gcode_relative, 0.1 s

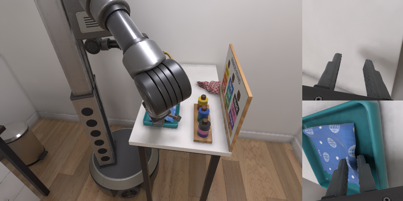R 262 -265 812, 21 53 -82, -31 -76 -57, 16. L 363 196 849, 46 -8 -88, -70 57 -42, 37. Base. Camera 122 -893 1451, 11 77 -63, 98 -19 -6

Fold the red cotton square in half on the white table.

T1 G91 G1 X-1.5 Y-4.1 Z5.0 A-0.5 B0.3 C0.0 S16.5
